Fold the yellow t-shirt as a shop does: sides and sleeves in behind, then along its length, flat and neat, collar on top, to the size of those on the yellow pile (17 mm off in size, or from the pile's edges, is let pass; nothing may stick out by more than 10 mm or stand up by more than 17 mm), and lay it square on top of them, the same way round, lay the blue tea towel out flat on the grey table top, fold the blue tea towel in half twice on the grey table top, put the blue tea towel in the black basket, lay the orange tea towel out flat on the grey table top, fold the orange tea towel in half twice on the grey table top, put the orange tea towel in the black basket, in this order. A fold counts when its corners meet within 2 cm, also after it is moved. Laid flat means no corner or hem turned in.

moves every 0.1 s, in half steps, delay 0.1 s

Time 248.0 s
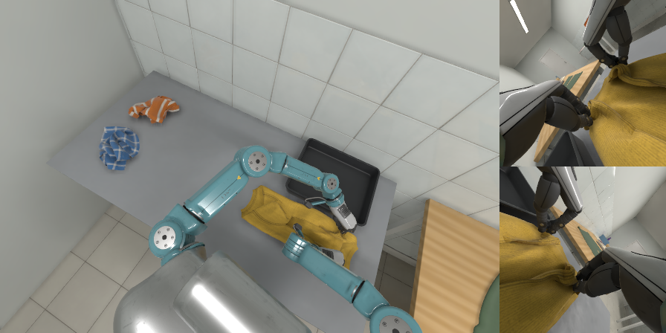C562 R584711269528595484595470490000t516541625i522554626m505547624e584639228 L601711299528595484441530575000t516460625i522448626m504454623e510646332

R505504495508500515500e520494473 L505504497510502516500
R505502497508500515500 L506504499510500516500
R505502497508500515500 L507504497510500516500e524498473
R507504497510500516500 L507504497508500515500
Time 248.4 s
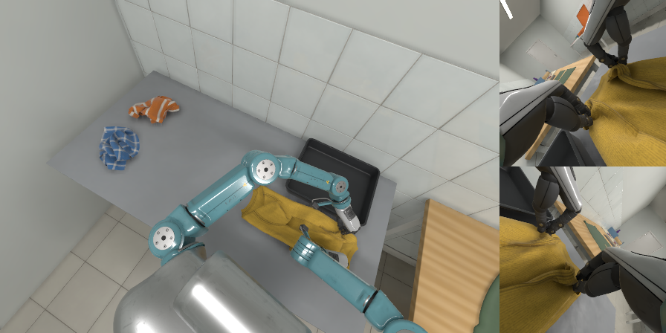C562 R585711268517598491598482488000t516541625i522554626m505547624e588638223 L602711299517598491439518577000t516460625i522448626m504454623e515643326

R507504497508500515500 L507506497508500513500
R505504497506500513500 L505504497506500511500e515504480
R502504498505500509500 L502504498505500509500
hold
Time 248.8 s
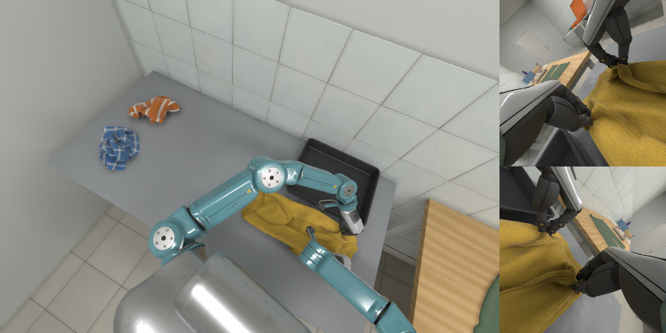C562 R586712268507600496599493487000t516541625i522554626m505547624e592638217 L603711298508600496438508578000t516460625i522448626m503454624e519643321

hold
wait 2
R502502498
hold
hold
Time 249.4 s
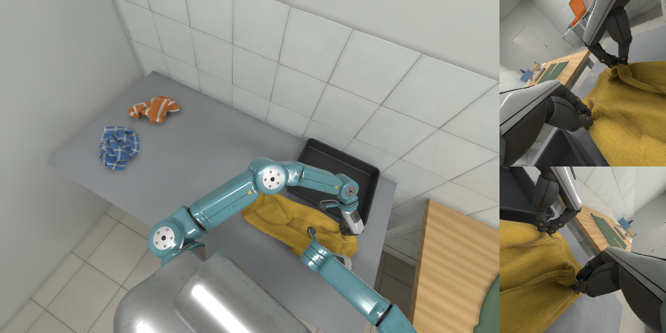C562 R586712268506600497599494487000t516541625i522554626m505547624e593639215 L603712298506600496438507578000t516460625i522448626m503454624e520644320

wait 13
R500500498502500502500 L500502498502500502500
R499498494503500507500 L501500494505500507500e503502492
R499498492503500508500 L499500494507500509500
R499498492503498508500 L499500494505500509500
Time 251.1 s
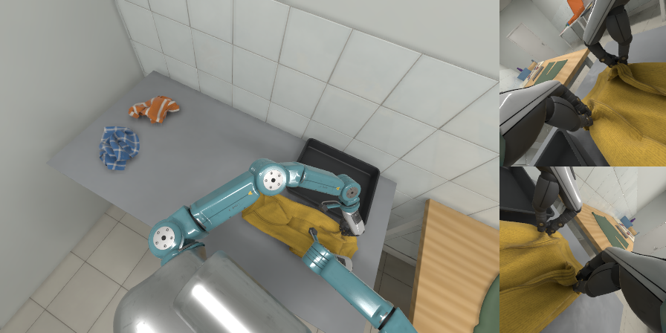C562 R585711267503600499599497487000t516541625i522554626m505548624e594638214 L603711298503600499438503578000t516460625i522448626m503454624e521643319

hold
R500498498
hold
hold
R500504500 L500504498
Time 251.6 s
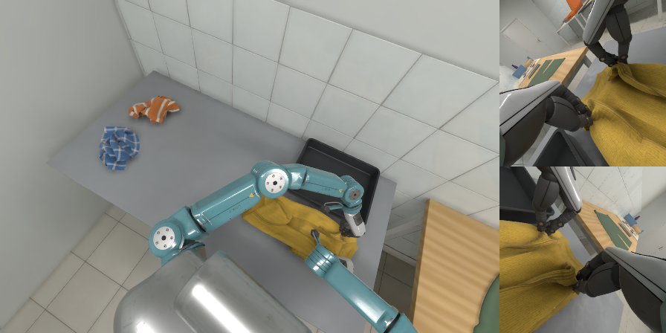C562 R585711266500600500599500488000t516541625i522554626m505548624e595638211 L603711297500600500438500578000t516460625i522448626m503454624e522643317

R500506500 L500506500e499510506
hold
hold
hold
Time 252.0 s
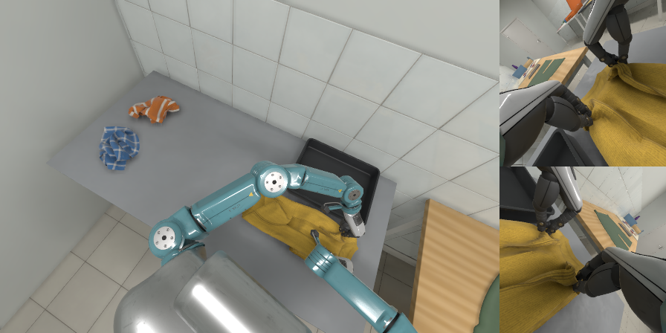C562 R585712266500600500599500488000t516541625i522554626m505548624e595639211 L603712297500600500438500578000t516460625i522448626m503454624e522645318

hold
R504502499t503534481i497477488m500491494 L502502498t504464481i496526486m501506495
R506502499t501516492i498491495m499503499 L503502496t501483492i498511495m501495500
R507502497t499493498i499508499m499513500 L505502497t500506499i499490500m500485502e502512500
R507502497t499484500i499513500m499519501 L505502497t500514500i499486500m501482502e502514502
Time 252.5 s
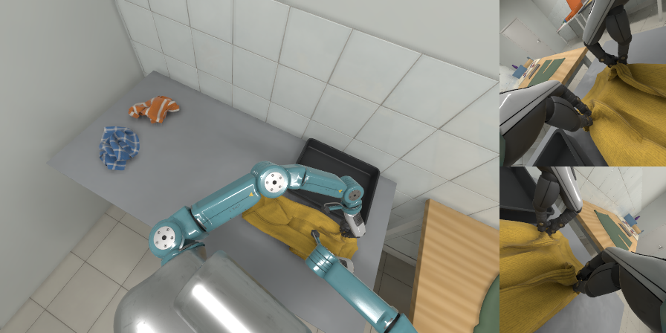C562 R586711266500600500599500488000t517541624i522554626m506548624e595639211 L603712297500600500438500578000t516460625i522447626m503453623e522645317

Rt499482500i500514499m499519501 L505502497t500517500i499481499m501481501e502510500
R504500499t499486501i500510500m500510501 L505500497t499514500i499489499m501489500e502506498
R506498499t500495500i500503500 L505500497t500505500i500497499m501496500e505506497
R506500499t500500501 L505500497e502508498
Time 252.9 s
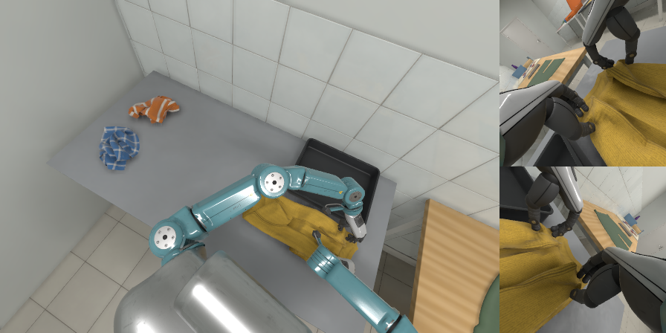C562 R587712266500600500599500488028t515525624i521568625m504569625e596639210 L604712296500600500438500578028t515474624i521430625m504432625e522647318

R506500499t500502500m500499500 L505500497t500499500
R507500497 L504500499t500495500
R507498497t500506499i500497500m500498500 L505498495t500490498i500504499m500501499
R507496497t501509498i500495499m500497499 L505496495t501485497i500507498m500503499
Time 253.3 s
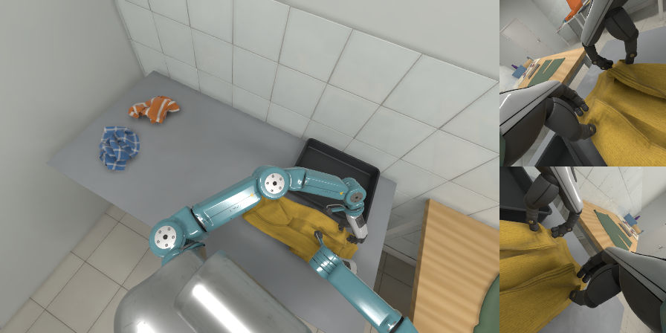C562 R588712265500600499599500488027t515526624i521568625m504568625e596639209 L605712296500600500438500578028t515474624i521432625m505432625e523648317

R506490499i500496499 L507490495t500503501i500500501m500500501
R506482499t500504499 L507482495t499508502i500497501
R504472499t499493502i500504501m500502501e498476490 L505470497t499512502
R502464498t499492502i500504501 L502462498t500504500
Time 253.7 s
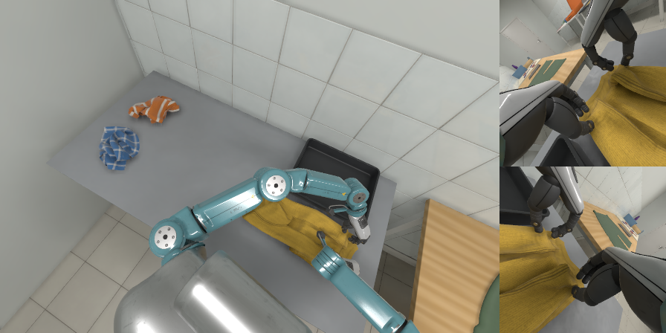C562 R590709265500600500599500488016t516534623i521564624m504565624e597638208 L606710295500600500438500578023t515471624i521434625m505432625e524648315

R500460500 L500460500
R500464500 L500466500
R500478500 L500480500
L500492500
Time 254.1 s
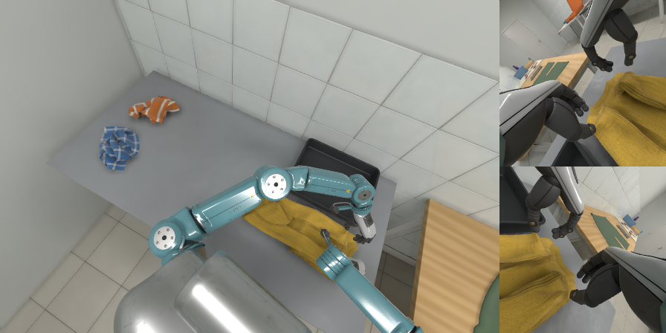C562 R590702265500600500599500488026t515526624i521568625m504567625e596633206 L606702294500600500438500578028t515475624i521432625m504432626e523644315

hold
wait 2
R502500500500498500500
R502498498500494500500 L500500502
R502496498500490500500 L498498502
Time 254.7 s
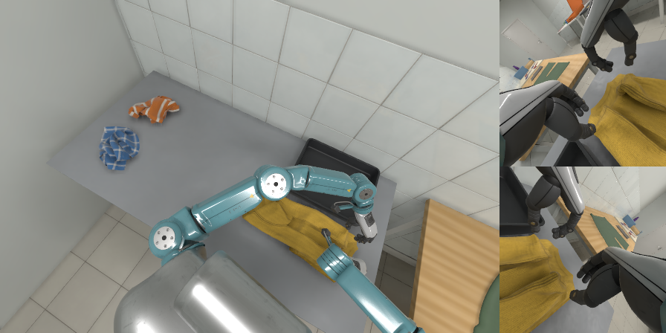C562 R590701265500600500599500488026t515526625i521568625m504567625e596632205 L606701294500600500438500578027t515474624i521432625m504432626e523643315

R502496498500486500500 L498496502
R504494499500482500500 L498496502500498500500
R507492497500476500500 L497496504
R505492495500472500500 L495494503
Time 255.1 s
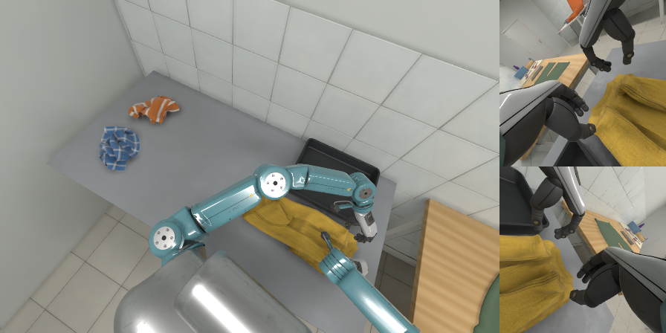C562 R591700264500600499600500498027t515526625i521568625m504567625e597632202 L606700295500600500437500578027t515474624i521432625m504432626e523642315

R507492495500468500500 L495492503
R507490495500466500500 L493492503500498500500
R507490495502464500500e507494454 L493494503
R507490495502464500500 L493494505500498502500
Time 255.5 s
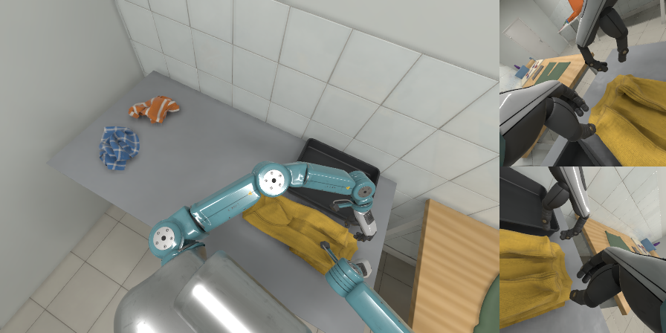C562 R592698263500600499598500521027t515526625i521568625m504567625e599631195 L605699295500600500436500577027t515474624i521432625m504432626e521641317

R507490495500462500500 L493494503
R507490495500462500500 L495494503500498500500
R507492493500462500500 L495492503
R505492493500462500500 L493492503500498500500
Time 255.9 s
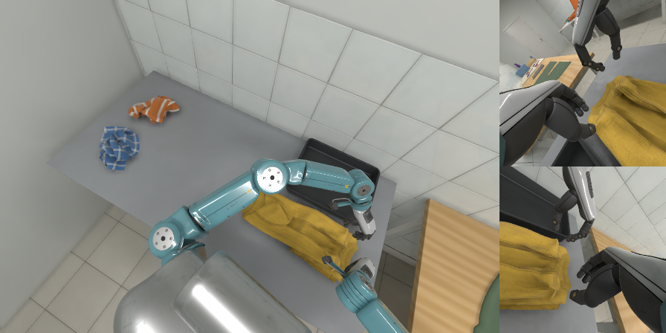C562 R593696262500600500588500547027t515526625i521568625m504567625e600631184 L603697296500600500435500576027t515474624i521432625m504432626e520639318

R505494495500462502500 L493494503
R507494495500464502500 L493494503500498500500
R507496493500464500500e498504459 L493494503
R505496493500462500500 L493494503
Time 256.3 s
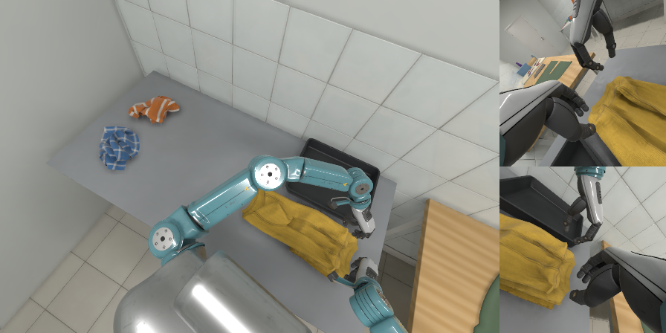C562 R595694261500600500572500570027t515526625i521568625m504567625e601634175 L602696297500600500434500576027t515474624i521432625m504432626e519637319

R503498494500462500500 L493496503500498500500
R505498495500462500500 L495496503
R503498494500464500500 L494496501
R503500492500464500500 L494496501500498500500
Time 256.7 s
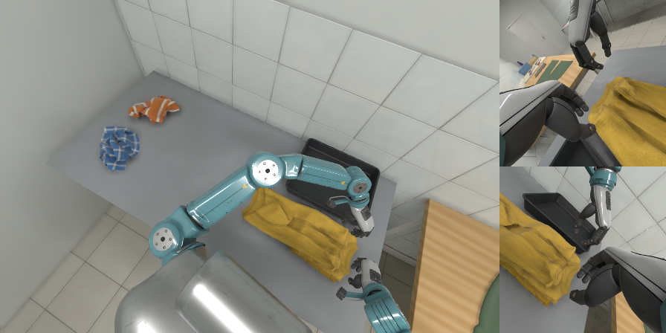C562 R595694260500600500553500585027t515526625i521568625m504567625e601636167 L601695298500600500434500575027t515474624i521432625m504432626e517636321

R503500492500464500500 L494496501
R503500492500464500500 L492498499500498502500
R501502490500464500500 L490498497
R501502490500464500500e498506484 L490498497500498500500
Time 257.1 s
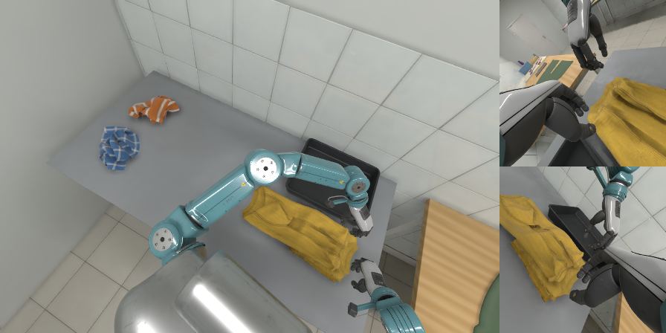C562 R596693258500600500525500597027t515526625i521568625m504567625e601639163 L599694298500600500433500574027t515474624i521432625m504432626e516634322

R501500490500464500500 L491496495e486494510
R500500488500464500500 L489496492500498500500e490500513
R498504488500464500500 L489498492
R500502488500464500500 L489498490500498500500
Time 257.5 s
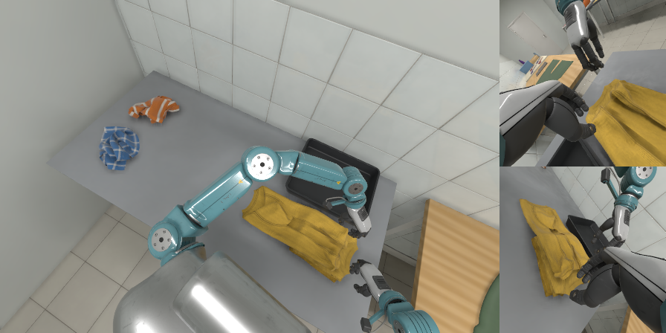C562 R596693256500600500498500600027t515526625i521568625m504567625e600641160 L597693296500600500432500573027t515474624i521432625m504432626e513633324

R500500486500464500500 L488496488
R496502485500464500500 L486498488500498500500
R496504485500464500500 L488498488
R498504486498464500500 L488498488500498500500
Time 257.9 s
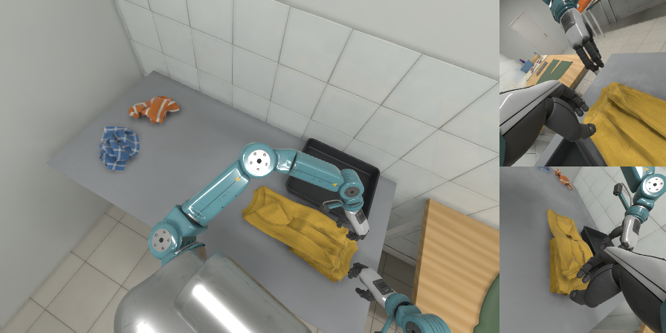C562 R596694253500600501472499596027t515526625i521568625m504567625e601645159 L594693294500600500431500572027t515474624i521432625m504432626e511630325

R498504486498464500500 L488498486
R496504487500466500500e503504508 L488498486
R496506487500468500500 L488498488498498500500
R496504487500472500500 L488498488
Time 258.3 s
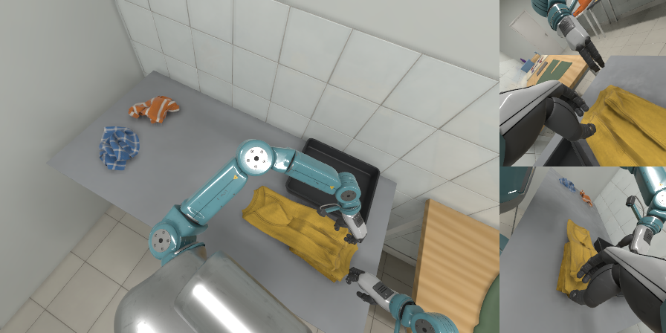C562 R595695250500600500451500587027t515526625i521568625m504567625e602647160 L592693292500600501430500571027t515474624i521432625m504432626e509628325

R498504490500476500500 L491500491
R499504492500480500500 L493500491
R499504492498484500500 L493500493500498502500
R499502494498490500500 L495500495
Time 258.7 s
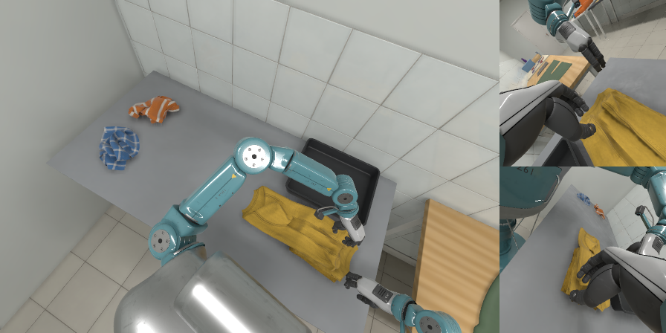C562 R595695248500600500435499576027t515526625i521568625m504567625e602649162 L590692289500600500429500571027t515474624i521432625m504432626e508626326

R498500498500494500500
R498502500500496500500 L498500498
hold
R500500500
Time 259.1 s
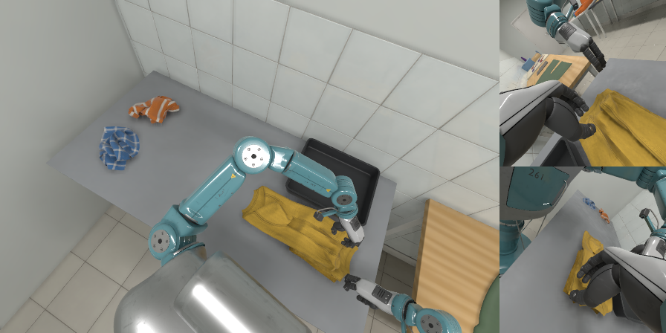C562 R594696247500600500429500571027t515526625i521568625m504567625e602649162 L589692288499600500429500570027t515474624i521432625m504432626e508625325

hold
hold
B501498505
B505490518
B509480535
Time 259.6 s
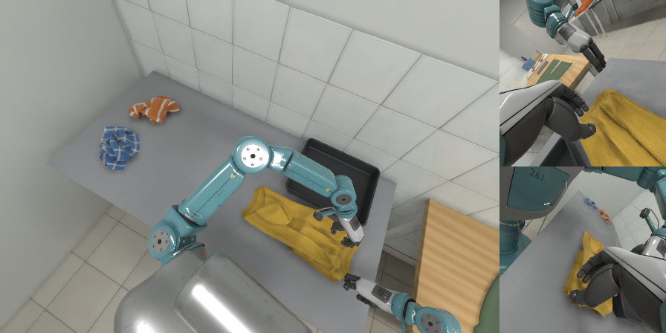C562 R594696247500600500429500570027t515526625i521568625m504567625e603649163 L589692289499600500428500570027t515474624i521432625m504432626e507625325

B513472550
B516468559
R500500500 B517468560
B515472552
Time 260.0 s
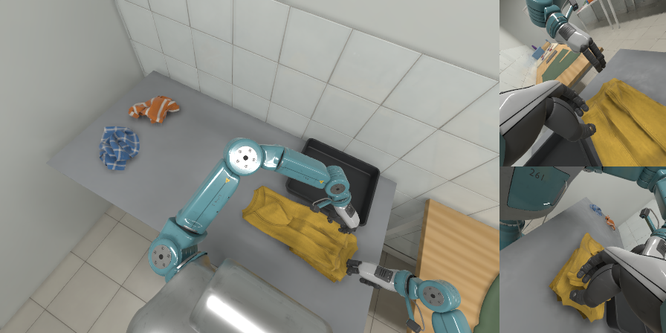C562 R599696259500600500419500559027t515526625i521568625m504567625e619649177 L588692299500600500419500559027t515474624i521432625m504432626e502625324

B510479539
B505488522
hold
hold
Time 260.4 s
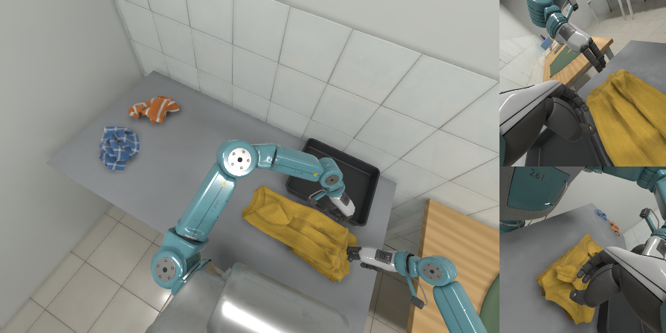C562 R602696269500600499413500549027t515526625i521568625m504567625e632649190 L586692308500600499412500548027t515474624i521432625m504432626e498625322

hold
hold
hold
R496500501 L502502498
R490500501 L504504499
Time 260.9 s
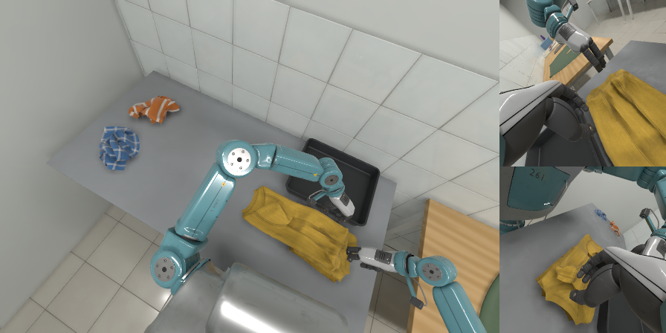C562 R602696269500600500413500549027t515526625i521568625m504567625e632649190 L586692308499600499413500549027t515474624i521432625m504432626e498625322

R481500503 L507508497
R471500506 L511512494
R463500507 L515516492
R459502506 L515518492
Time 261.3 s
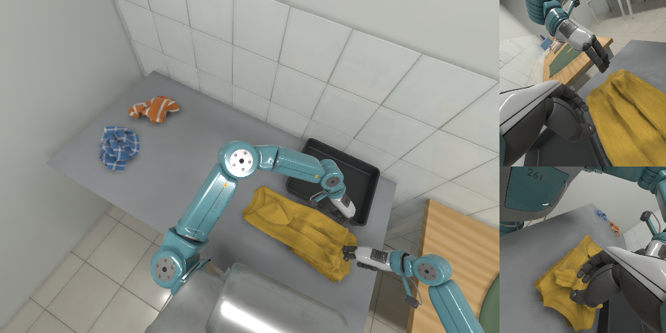C562 R598696270500600499413500549027t515526625i521568625m504567625e632649191 L587694307499600499413500549027t515474624i521432625m504432626e499626322

R459502506 L516518490
R460502508 L515518492
R465504507 L513520494
R467506507e498492514 L511520494
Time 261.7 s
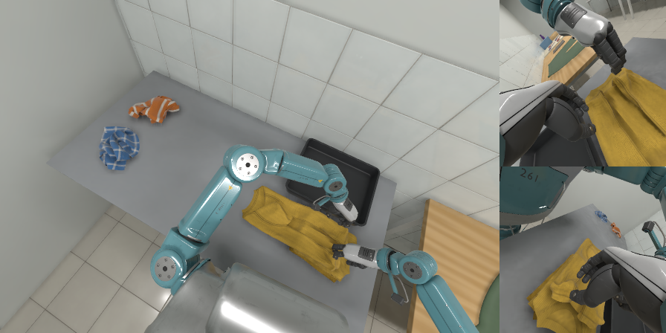C562 R590696271500600499413500549027t515526625i521568625m504567625e632648194 L590697305499600499413500549027t515474624i521432625m504432626e503629320

R469506506 L509520495
R473504506 L507520497
R477508507502500500500 L502520498
R481512505 L500520500
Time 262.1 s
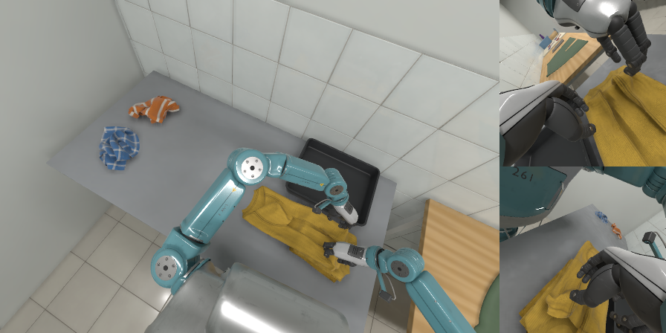C562 R583697273500600500413500549027t515526625i521568625m504567625e631647198 L593702304499600499413500549027t515474624i521432625m504432626e506631320

R483518506 L500520500
R485526506 L500520500
R485534506 L500520500
R487538504 L500518500
